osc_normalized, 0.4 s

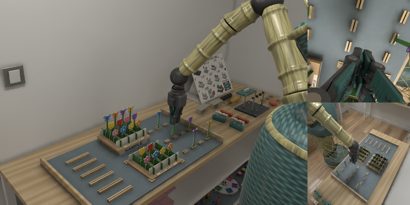R 663 -363 156, 0 0 -100, -99 16 0, 2. Base. Camera 53 749 833, 50 -75 -42, -82 -57 5

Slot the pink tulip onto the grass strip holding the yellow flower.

[-0.054, 0.598, 0.003, -0.007, -0.002, -0.015, 1.00, 0.000, 0.000, 0.000]
